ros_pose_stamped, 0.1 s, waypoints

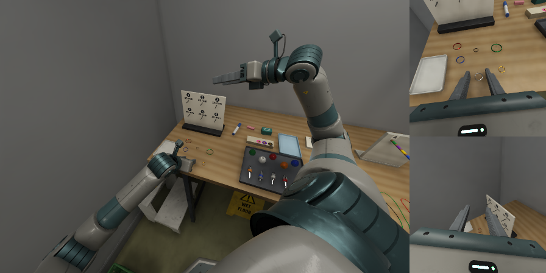R 518 -414 390, 91 23 -35, 12 -94 -31, 48. L 538 -253 17, 40 -59 -70, -82 -57 0, 46. Camera 122 -52 572, 61 -44 -66, -59 -81 0
right_pose: {position: {x: 0.5180, y: -0.4141, z: 0.3903}, orientation: {x: -0.822, y: 0.034, z: -0.545, w: 0.164}}
right_gripper: {position: 0.0483}
left_pose: {position: {x: 0.5379, y: -0.2527, z: 0.0170}, orientation: {x: 0.817, y: -0.429, z: 0.341, w: 0.179}}
left_gripper: {position: 0.0457}

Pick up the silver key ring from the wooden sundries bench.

right_pose: {position: {x: 0.5179, y: -0.4155, z: 0.3903}, orientation: {x: -0.819, y: 0.036, z: -0.549, w: 0.164}}
left_pose: {position: {x: 0.5387, y: -0.2538, z: 0.0143}, orientation: {x: 0.817, y: -0.430, z: 0.340, w: 0.179}}
left_gripper: {position: 0.0057}
